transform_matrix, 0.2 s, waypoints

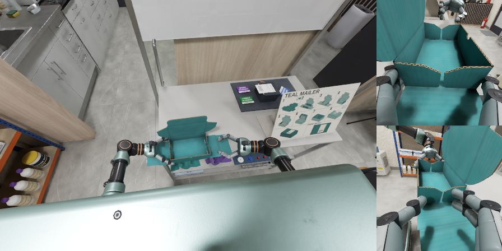R 358 -209 74, 25 92 -29, 96 -20 21, 44, tips 0 -31 145, 12 30 147, -12 30 147. L 387 55 30, 2 -92 -39, -100 -3 0, 126, tips 0 80 143, 12 -68 148, -12 -68 147. Base. Head -7 60. Camera 117 -9 754, 49 -6 -87, -12 -99 0
right matrix: -0.136 0.958 0.253 0.358 0.335 -0.196 0.922 -0.209 0.932 0.210 -0.294 0.074; gripper: 0.044; thumb: 0.000 -0.031 0.145; index: 0.012 0.030 0.147; middle: -0.012 0.030 0.147
left matrix: 0.006 -1.000 0.025 0.387 -0.385 -0.026 -0.922 0.055 0.923 -0.004 -0.385 0.030; gripper: 0.126; thumb: 0.000 0.080 0.143; index: 0.012 -0.068 0.148; middle: -0.012 -0.068 0.147
base: 0.000 0.000 0.000
head: -0.121 1.052

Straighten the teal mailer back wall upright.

right matrix: -0.290 0.925 0.245 0.372 0.308 -0.153 0.939 -0.218 0.906 0.348 -0.241 0.099; thumb: 0.000 -0.031 0.146; index: 0.012 0.030 0.146
left matrix: 0.011 -1.000 0.017 0.386 -0.394 -0.020 -0.919 0.055 0.919 0.003 -0.394 0.028; gripper: 0.116; thumb: 0.000 0.057 0.150; index: 0.012 -0.048 0.153; middle: -0.012 -0.045 0.151
